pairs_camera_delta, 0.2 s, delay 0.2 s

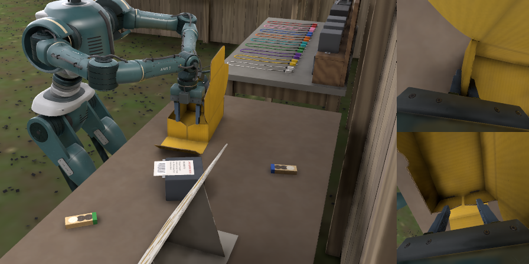R -37 -46 1494, -1 88 47, 96 14 -25, 62. L 42 -97 1706, 40 85 35, -29 48 -83, 9. Base. Camera 747, 1 -88 -47

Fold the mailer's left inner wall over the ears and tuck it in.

R: position x=+1 y=+9 z=+4 rotation rx=+0.1 ry=-0.1 rz=+0.1 grip=+1 | L: position x=+3 y=+7 z=+9 rotation rx=+0.8 ry=+0.3 rz=-0.5 grip=+15 | base forward=+0 left=+0 turn_left=+0.0
